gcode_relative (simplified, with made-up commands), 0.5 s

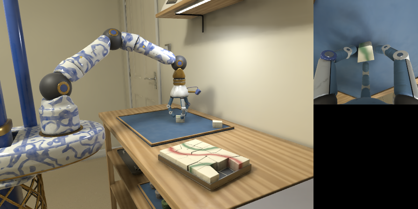R 602 10 43, 0 0 -100, -96 -29 1, 48, tips 0 -32 146, 28 16 147, -27 16 147. Base. Camera 64 -911 310, 40 89 -19, 91 -42 -4

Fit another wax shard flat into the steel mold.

G91 G1 X0.1 Y-0.1 Z-1.5 A0.0 B0.0 C0.0 S37.4
M100 (thumb) 0.0 5.0 0.0
M100 (index) -5.3 -2.7 0.1
M100 (middle) 5.1 -3.1 0.1
